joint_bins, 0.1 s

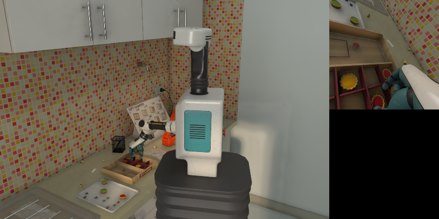R joints 14 48 61 76 -59 -55, 430 -555 39, 0 -1 -100, 92 40 0, 23, tips 14 21 124, 15 73 125, 7 44 67, -10 42 60, -22 40 54. Torso joints 438. Base. Camera -94 1020 860, 20 -94 -29, -98 -20 -2

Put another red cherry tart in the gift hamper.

127 129 130 128 128 129 70 128 128 128 128 128 128 128 128 128 128 128 128 128 128 128 128 128 128 128
